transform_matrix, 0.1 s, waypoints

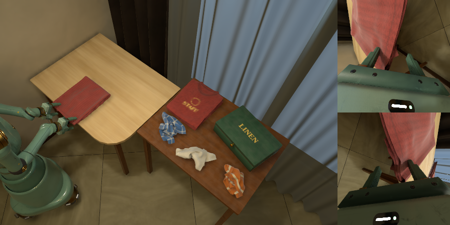R 438 -90 -12, 78 0 -62, 62 0 78, 74. L 437 87 -12, 78 0 -62, -62 0 -78, 73. Base. Camera 144 -1186 1615, 41 34 -84, 66 -75 2
right matrix: 0.003 0.621 0.784 0.438 1.000 0.000 -0.004 -0.090 -0.003 0.784 -0.621 -0.012; gripper: 0.074
left matrix: 0.003 -0.622 0.783 0.437 -1.000 -0.004 0.000 0.087 0.003 -0.783 -0.622 -0.012; gripper: 0.073
base: 0.000 0.000 0.000

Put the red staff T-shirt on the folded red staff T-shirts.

right matrix: 0.003 0.596 0.803 0.458 1.000 -0.003 -0.002 -0.090 0.001 0.803 -0.596 -0.003; gripper: 0.061
left matrix: 0.003 -0.597 0.802 0.457 -1.000 -0.001 0.003 0.086 -0.001 -0.802 -0.597 -0.002; gripper: 0.060
